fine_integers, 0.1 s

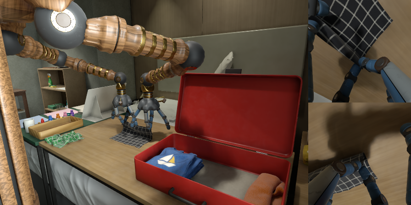R 659 -18 90, 0 0 -100, -92 -39 0, 0, tips 0 -8 179, 116 0 177, 0 11 179, -115 0 177. L 651 208 89, 0 0 -100, -100 1 0, 0, tips 0 10 180, 116 0 177, 0 -9 180, -116 0 177. Base. Camera -184 -768 502, 75 63 -23, 64 -77 -4
65854,-1790,8993,-26136,17384,-54,0,0,-804,17947,11575,-7,17684,-13,1060,17920,-11503,3,17674,65119,20822,8912,-22044,22339,-32,0,0,1030,17951,11585,28,17721,-50,-852,17968,-11596,4,17658,0,0,0

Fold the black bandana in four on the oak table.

64503,-1853,8597,-26149,17399,-18,0,0,956,16856,11604,-7,17680,-3,-1378,16331,-11512,3,17667,63816,20795,8516,-22046,22356,-13,38,0,-718,16945,11644,27,17683,49,1632,16354,-11605,4,17624,14,12,4
